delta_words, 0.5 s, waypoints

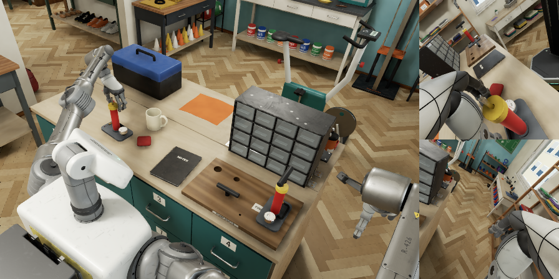R 455 663 495, 0 100 0, 81 0 58, 104, tips 9 -10 133, 25 112 135, 7 113 135, -11 113 131. L -409 875 1281, 0 100 1, -83 0 56, 59, tips 13 -13 133, 26 -88 135, 7 -88 135, -11 -43 71. Base. Camera 1026, 4 64 77, 100 -6 0

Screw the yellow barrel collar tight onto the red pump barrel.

R right 0 L left 10 up 14 near 15 ccw 31 open 1t500500500i500500500r500500500 B500500500
